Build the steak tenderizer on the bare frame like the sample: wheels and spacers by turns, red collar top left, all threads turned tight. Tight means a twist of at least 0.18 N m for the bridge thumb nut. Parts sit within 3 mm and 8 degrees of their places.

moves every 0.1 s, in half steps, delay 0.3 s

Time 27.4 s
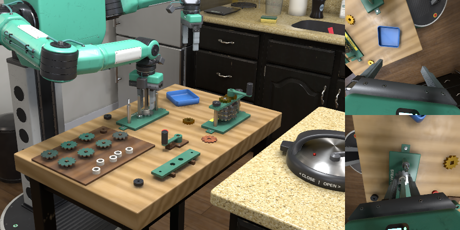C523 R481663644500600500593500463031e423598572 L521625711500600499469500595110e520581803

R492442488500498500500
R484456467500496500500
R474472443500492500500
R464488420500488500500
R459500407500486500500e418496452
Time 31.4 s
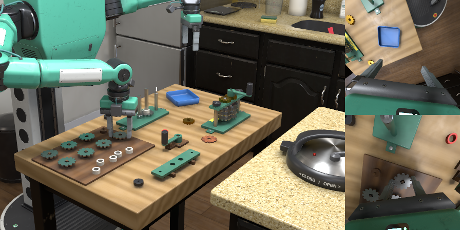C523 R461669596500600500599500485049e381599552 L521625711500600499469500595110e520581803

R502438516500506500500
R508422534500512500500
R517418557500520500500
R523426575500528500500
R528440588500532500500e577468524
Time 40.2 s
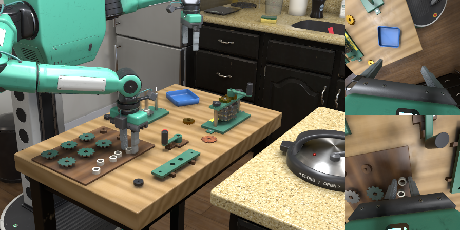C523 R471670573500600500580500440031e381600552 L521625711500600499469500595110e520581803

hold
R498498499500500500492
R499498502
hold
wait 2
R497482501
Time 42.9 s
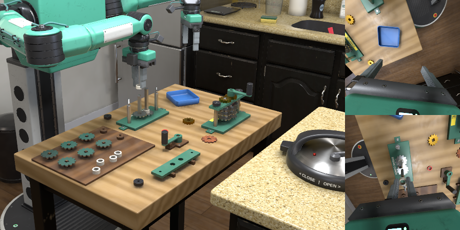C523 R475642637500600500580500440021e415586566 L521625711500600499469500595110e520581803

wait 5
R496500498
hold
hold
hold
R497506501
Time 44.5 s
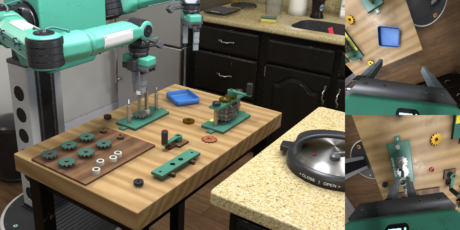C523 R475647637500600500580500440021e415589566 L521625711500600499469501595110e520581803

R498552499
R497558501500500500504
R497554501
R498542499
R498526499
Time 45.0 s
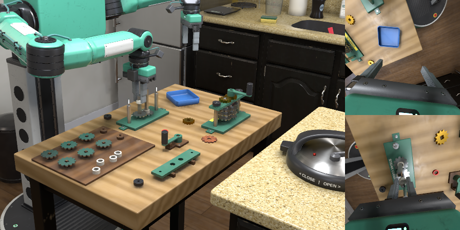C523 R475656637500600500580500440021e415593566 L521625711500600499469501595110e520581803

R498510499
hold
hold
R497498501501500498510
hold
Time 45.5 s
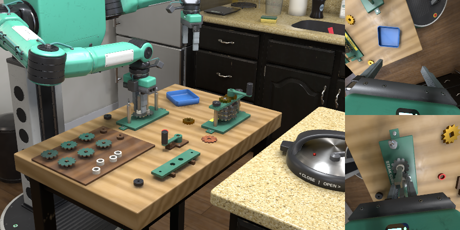C523 R475664637500600500580500440021e415599567 L521625711500600499469501595110e520581803

R496498498500500500500
hold
R498496499
R497482501e504486502
R497464501e501476498
R496438498e499464497
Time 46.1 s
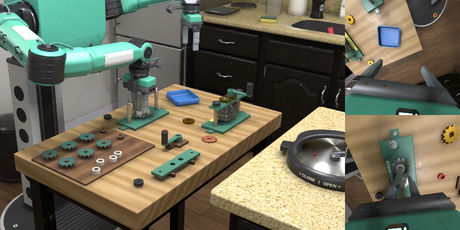C523 R475664637500600500580500440031e415599567 L521625711500600499469501595110e520581803

R496422498500500500530
R494424498
R487438490
R470456472500502500500
R453470452
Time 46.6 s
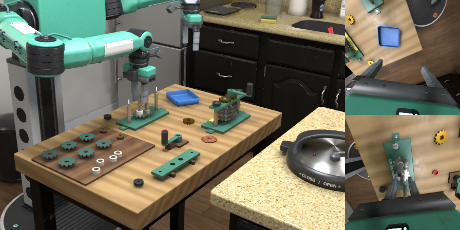C523 R475653637500600500580500440031e415592566 L521625711500600499469501595110e520581803

R436486432500504500500
R425498421
R421508419500504500500
R425514421e387506465
R425522421499504502500
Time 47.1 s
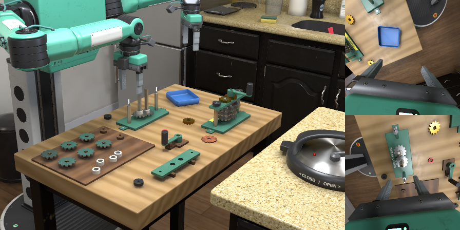C523 R467642627500600500579500439061e403587559 L521625711500600499469501595110e520581803

R427528421499504502500
R428536424500504500500
R432542430
R447546445498502499500
R462548460
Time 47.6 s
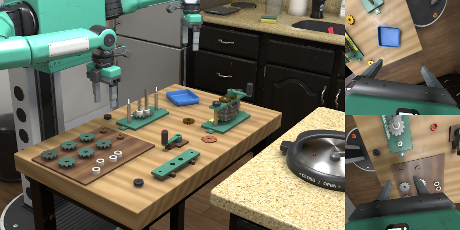C523 R447647606500600500577500436061e373589551 L521625711500600499469501595110e520581803

R482536481499502502500
R494524493e496500498
R498514499e504498500 Le502498496
R497506501
R497502501
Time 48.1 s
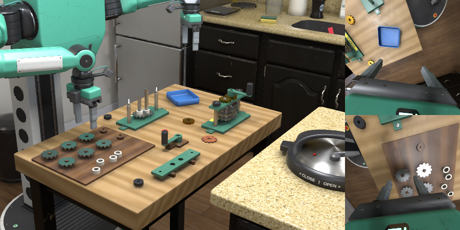C523 R435659593500600500576500435061e353595550 L521625711500600499469500595110e520581803

hold
hold
R499498502
hold
hold
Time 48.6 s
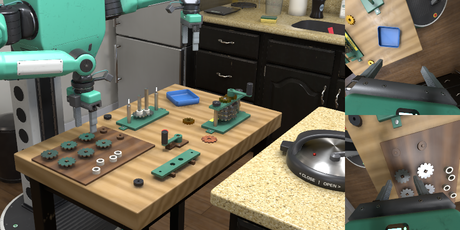C523 R435661593500600500575500434061e353595550 L521625711500600499469500595110e520581803

R499498502
hold
R499498502
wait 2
R499510502
R499522502501502498500
R497530501
R498530499
R497524501
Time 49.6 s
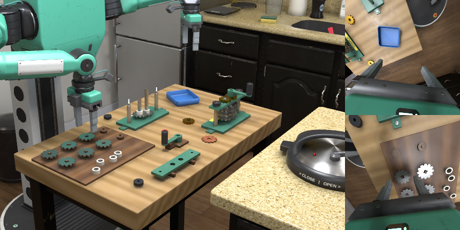C523 R435662593500600500575500434061e354595550 L521625711500600499469500595110e520581803

R499516502
hold
hold
R498498499500500500483
hold
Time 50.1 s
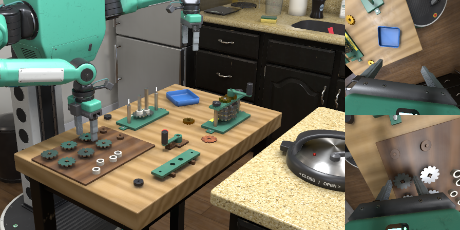C523 R435669593501600500575500434061e354598550 L521625711500600499469500595110e520581803

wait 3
R497500501500500500492
hold
hold
R499484502
R502466505
R514446519498502499500
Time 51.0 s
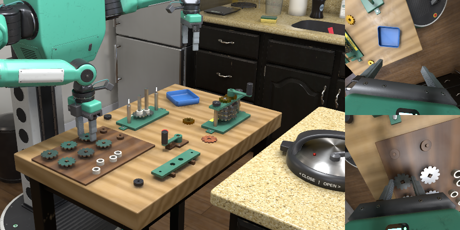C523 R435669593500600500575500434049e354598551 L521625711500600499469500595110e520581803

R530438537498504499500
R548436557500506500500e581472497
R560438569502506501500
R564444575500508500500
R567448578500508500500
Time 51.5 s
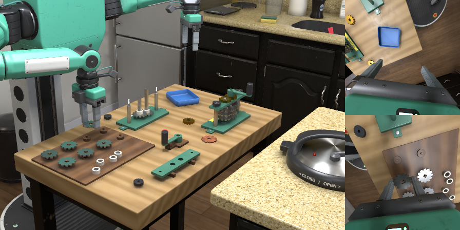C523 R440658598501600500574499432049e359595550 L521625711500600500469500595110e520581803

R566454580500508500500
R568458581500508500500
R570462582501510498500
R570466582501510498500
R570472582501508498500e602482552
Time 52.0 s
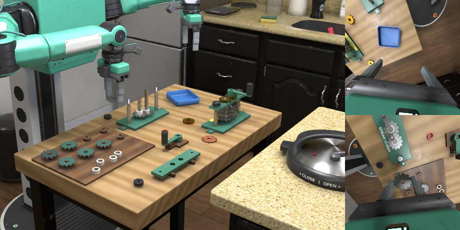C523 R458644619500600500568500427049e387589554 L521625711500600500469500595110e520581803

R569482579502508501500e596486556
R555498565503508499500e573492548
R541514548501506498500e554506538
R520518524
R506520507
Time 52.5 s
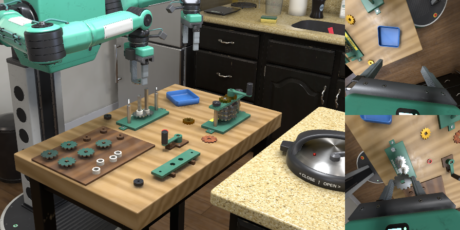C523 R477638640499600500562500422049e416584567 L521625711500600499469501595110e520581803

R498516499
R496508498
hold
R496500500
hold
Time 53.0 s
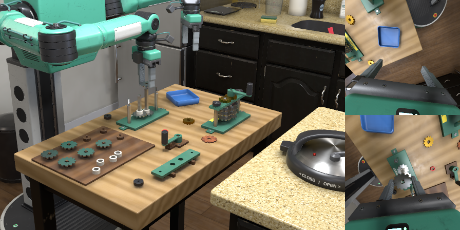C523 R481642644500600500561500420049e423586572 L521625711500600499470500595110e520581803

hold
R498498499
hold
R498502499
R496508498
R497514497
R498516499
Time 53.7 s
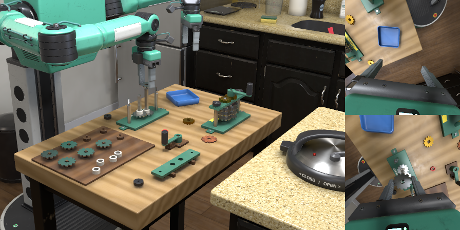C523 R481643644500600500561500421049e423586572 L521625711500600499469501595110e520581803

R498518499
R498524499
R498538499
R497552501
R497560501
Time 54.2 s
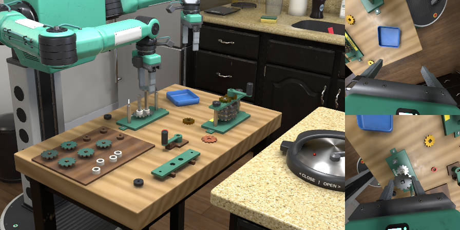C523 R481647644500600500561500421049e423588572 L521625711500600499469500595110e520581803

R497558501
R497548501
R498530499
R498516499
R498506499
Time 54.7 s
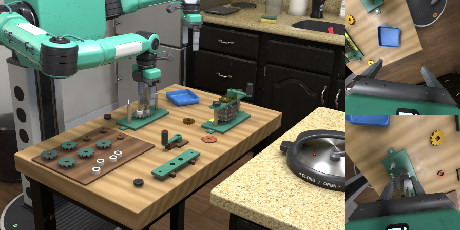C523 R481660644500600500561500421049e423596572 L521625711500600499469500595110e520581803

hold
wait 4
R496496498
hold
hold
hold
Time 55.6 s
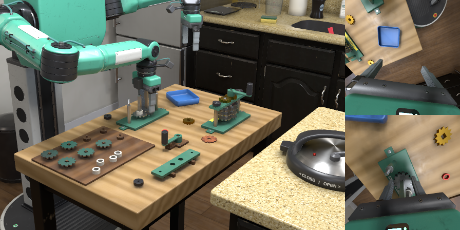C523 R481665644500600500561500421049e423599572 L521625711500600499469500595110e520581803

R498500499500500500512
hold
hold
hold
R497488501
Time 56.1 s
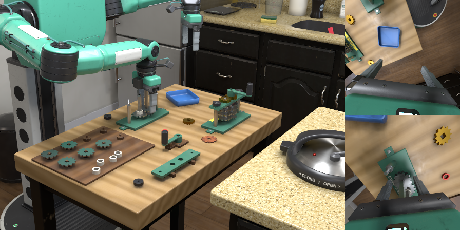C523 R481665644500600500561500421061e423599572 L521625711500600499469501595110e520581803

R497472501
R496448498
R496422498
R495402496
R493394491
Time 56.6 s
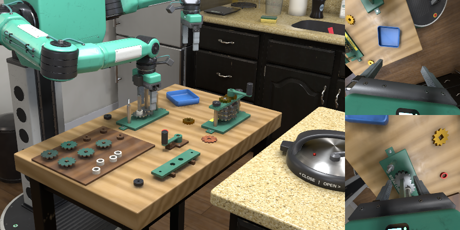C523 R481661644500600500561500421061e423597572 L521625711500600499469500595110e520581803

R490398476
R486414455500498500500
R480436429500496500500e450466470
R475460409500494500500e434480461
R472482397500494500500
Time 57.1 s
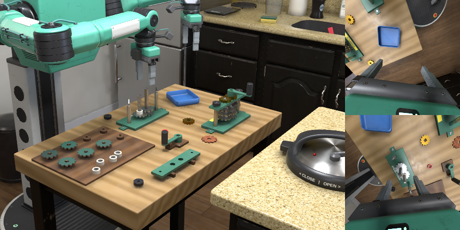C523 R480636640501600500561500421061e421585570 L521625711500600499469501595110e520581803

R472500392500494500500
R472516392499494502470
R473526393497494501500
R474534396498494499500
R472540397
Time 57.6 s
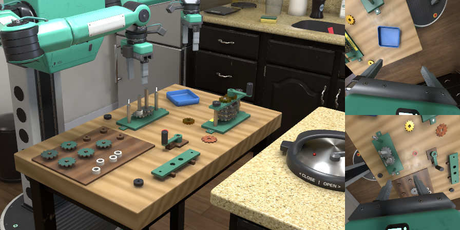C523 R474630615500600501565500424061e402581560 L521625711500600499469501595110e520581803

R473544400500496500500
R476548403500494500500e441518486
R477556406
R477562410498496499500
R481562422498496499500
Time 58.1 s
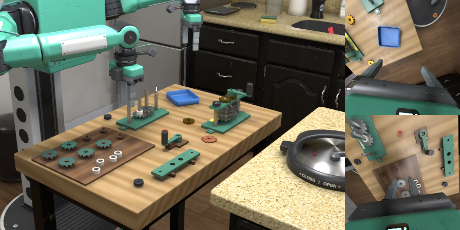C523 R468640588500600501569500427031e383588553 L521625711500600499469501595110e520581803

R484560441500496500500
R489548465
R494534484
R498520495498500499500
R500510500
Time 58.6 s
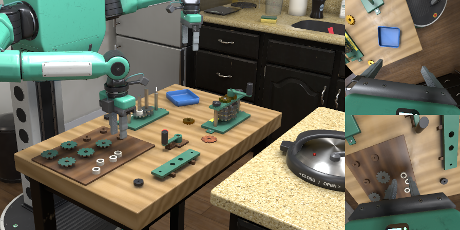C523 R463657568500600501571501430031e372594551 L521625711500600499469500595110e520581803

R499504502
hold
hold
hold
R497510501
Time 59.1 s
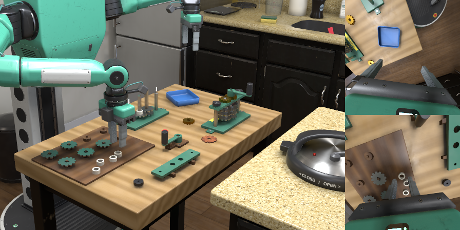C523 R463661567500600500571500430031e371597551 L521625711500600499469500595110e520581803

R497522503
R497534503
R497536501
R499530502
R499518502
R499508502
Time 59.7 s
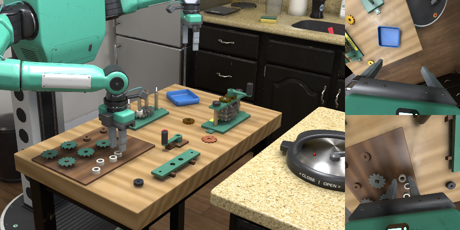C523 R462667567500600500571500430031e371598551 L521625711500600499469500595110e520581803

hold
hold
R497498501500500500485
hold
hold
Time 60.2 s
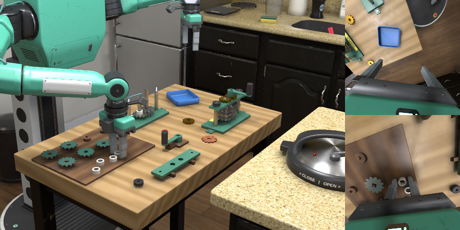C523 R463670567500600500571500430031e372601551 L521625711500600499469500595110e520581803

hold
hold
R498498499500500500492
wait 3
R499482502
R500466506
R503450525
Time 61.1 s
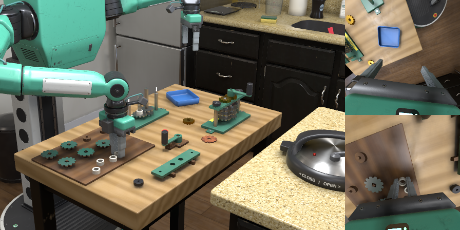C523 R462670567500600500571500430021e372601551 L521625711500600499469500595110e520581803

R507442546e523472501
R515438572
R519440588
R522446598
R521450600
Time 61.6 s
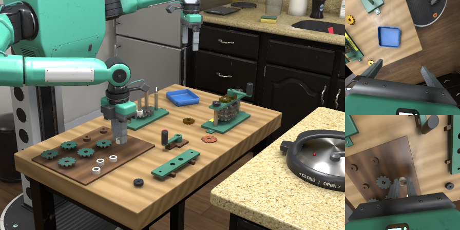C523 R464660573500600500571500430021e373597551 L521625711500600500469500595110e520581803

R521454600
R522456603
R521462604
R523464605
R523466605
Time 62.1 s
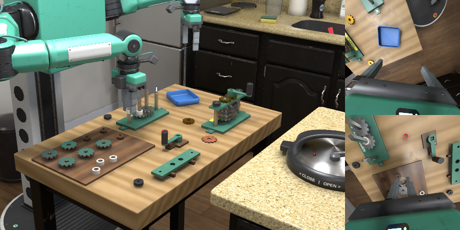C523 R470646599500600500571500430021e387591554 L521625711500600499469500595110e520581803

R523470605e580480538
R523478605e583480546
R522486603
R517500583
R511510561
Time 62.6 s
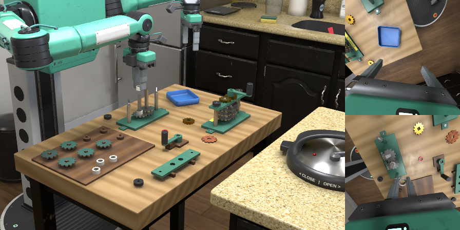C523 R477638627500600499571500430021e408586562 L521625711500600499469500595110e520581803

R506518533
R500520511
R497514501
R496508498
hold
